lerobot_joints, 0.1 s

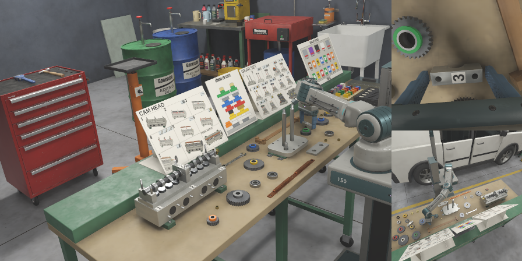R joints 107 86 -70 52 74 78 45, -379 -528 22, 1 0 -100, -36 -93 -1, 88. Torso joints 568. Base. Camera 1434 501 906, -63 -67 -40, -70 71 -9
{"j1.pos": 106.5, "j2.pos": 85.8, "j3.pos": -70.0, "j4.pos": 51.8, "j5.pos": 74.1, "j6.pos": 77.6, "j7.pos": 45.3, "grip.pos": 80, "t1.pos": 568.4, "forward.pos": 0.0, "left.pos": 0.0, "turn_left.pos": 0.0}

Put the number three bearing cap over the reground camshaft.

{"j1.pos": 106.6, "j2.pos": 86.0, "j3.pos": -70.0, "j4.pos": 51.6, "j5.pos": 74.3, "j6.pos": 77.4, "j7.pos": 45.3, "grip.pos": 80, "t1.pos": 568.5, "forward.pos": 0.0, "left.pos": 0.0, "turn_left.pos": 0.0}
